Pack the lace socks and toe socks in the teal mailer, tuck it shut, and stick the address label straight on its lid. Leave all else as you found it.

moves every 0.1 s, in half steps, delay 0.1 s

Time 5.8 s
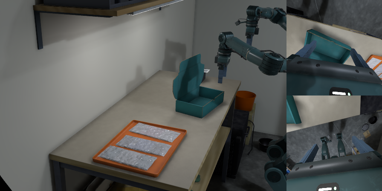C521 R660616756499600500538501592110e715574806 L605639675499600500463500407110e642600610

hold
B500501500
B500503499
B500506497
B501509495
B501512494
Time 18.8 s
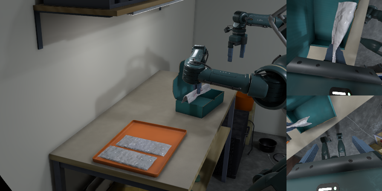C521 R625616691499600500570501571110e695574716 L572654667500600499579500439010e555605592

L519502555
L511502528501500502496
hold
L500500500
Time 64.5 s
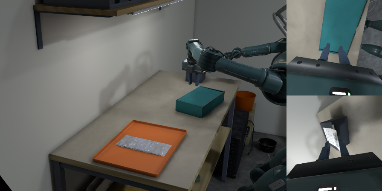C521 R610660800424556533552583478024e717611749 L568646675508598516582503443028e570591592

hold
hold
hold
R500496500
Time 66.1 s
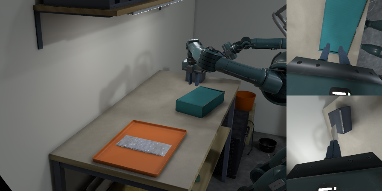C521 R617640784424555535550584477000e732608746 L568646676508598516582503443028e570591592

R469496400502504504500e478490506
R469496400502506504500
R468498396502506504500
R470502397502506504500
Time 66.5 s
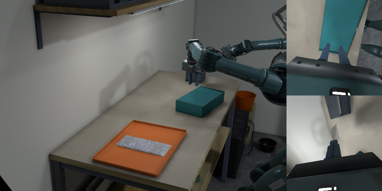C521 R610638762424552539547586477000e727606747 L568646676508598516582503443028e570591592

R470504397502504504500
R472504401502504504500
R471510399502506504500e406492501
R471512399502506504500e396492495
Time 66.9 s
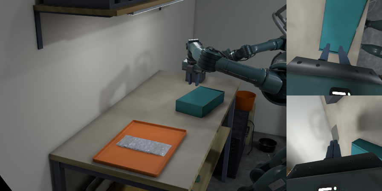C521 R604639739424549543543587477000e712606749 L568646676508598516582503443028e570591592

R470514397502504504500e388500486
R471518399502506504500e381504476
R472520401502506504500
R473520398502506504500
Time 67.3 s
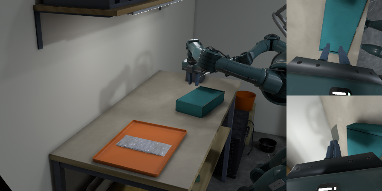C521 R597642716424546547539589476000e688605746 L568646676508598516582503443028e570591592

R474518400502506504500e385512443
R474520402502504504500e390488428
R478516420501504502500e413464430
R484510441501502502500e438460438
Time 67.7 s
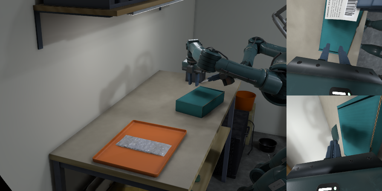C521 R591646694425543550536590476000e662606733 L568646676508598516582503443028e570592592

R492508468e468480464
R498502490500500500500
hold
hold
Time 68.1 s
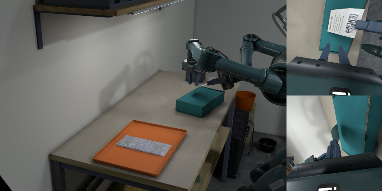C521 R589648686425542551534591476000e653601725 L568646676508598516582503443028e570591592

R498522501500502500500e491498491
R499542498e485492481
R506550495e481494478
R514550491e479498474 L502502504
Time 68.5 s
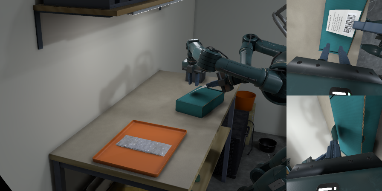C521 R589652686426542552534591475000e651600723 L568646675508598516582503443028e570592592

R516548491e479498472 L510514517501500502500
R510542493e481498473 L520530533
R505524497e489498481 L530540550501502502500
L537548562502502504500
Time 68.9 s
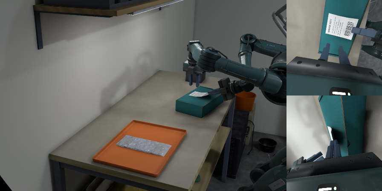C521 R591663684426542552534591476000e647600717 L570649679507598516582503443028e571592596

L536550558503500503500
R500500500 L528544547503500503500
L517538527
L508534512
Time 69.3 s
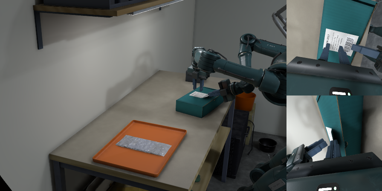C521 R591664684426542552534591475000e647600716 L578660691505598517582506442028e573597607

L503532503
L502530499
L500518500
hold
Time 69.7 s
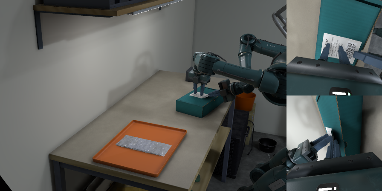C521 R591664684426542552535591475000e647600716 L579666693505598518581506442029e574601609

hold
R499496498501500502514 L500510500494500492500
L500508500488500484500
L500508500491500484500
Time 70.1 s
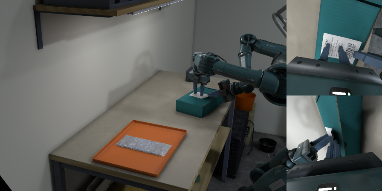C521 R591664684426543552535590475000e647600716 L579666693508598516582503442029e574602610

R502500499500500500500 L500508500493502490500
L500510500495502494500
R502500499 L500508500496500495500
R515492493 L503494497500500500500
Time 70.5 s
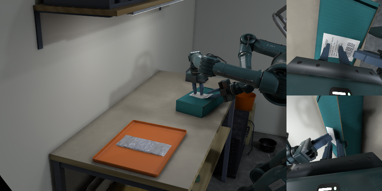C521 R592664684426542552534591475014e647600716 L579666693515598510581493442028e575604613

R531484490499500498500e499474494 L509478491505500506500
R545480506492500488500e520450510 L527472481511500515500
R549482526485500478500e549450544 L539482471512500516500
R545486536485500476500e563462555 L535504475508500512500
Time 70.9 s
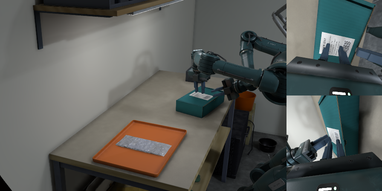C521 R597661683427546551537589473014e648594717 L582663691510599514581500442028e574599609

R535490532487500482500 L520516486504500505500
R519496518493500490500 L508526494503500501500
L501528497
R500500500 L498518501
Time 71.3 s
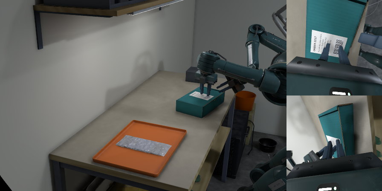C521 R605658689434560546549580466014e659588726 L587665687504598518581507442028e572598604

L498508501
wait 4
R498500501
hold
hold
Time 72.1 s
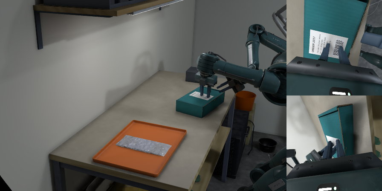C521 R605658689434560546549580466014e659588726 L587667687505598518581507442029e572599605

R507494515496500495540 L498484501500500500540e503484501
R513486529493500490540 L497460499500500500540
R522478543491500486540 L491442486501500502539
R528474551489500481540 L484438465500500500500
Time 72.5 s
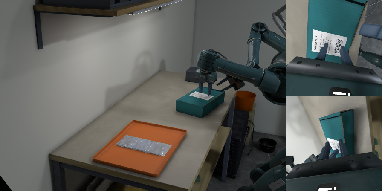C521 R607656694438564544553576463033e664586730 L586661687505598518581507442044e572596604

R530470556486500480532 L473446446499500498500
R531470558486500480500 L464458431
R532470556487500482500 L460466424497500497500
R530468556487502482500 L460464424
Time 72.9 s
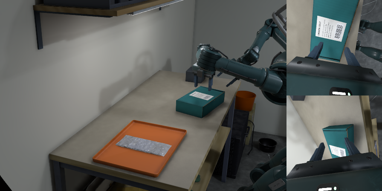C521 R614650706448577537563564456069e685582739 L580650674505598518581506442070e570591592

R530468556487500482500 L462466423497498497500
R528472551487500482500e568498508 L462468427e503490430
R523478540491500486500 L469474442
R515484528495500489500 L479480459499500498500
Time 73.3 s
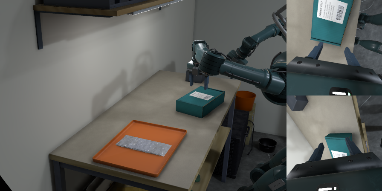C521 R620643718459586529570550450070e703582743 L572643658507598517582504443070e569590575

R508492516 L490490478
hold
hold
R500500500500500500500
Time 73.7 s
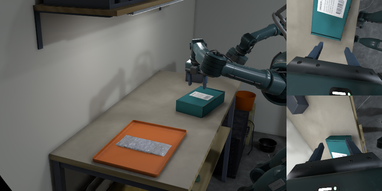C521 R622641721462588527572547449070e707582744 L570641653508598516582503443070e570589569

hold
hold
hold
hold
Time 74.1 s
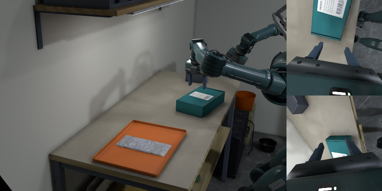C521 R622641721462588527572547449070e707582744 L570641654508598516582503443070e570589570

hold
hold
hold
hold
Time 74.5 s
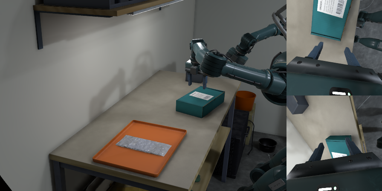C521 R622641721462588527572547449070e707582744 L570641654508598516582503443070e570589570

done
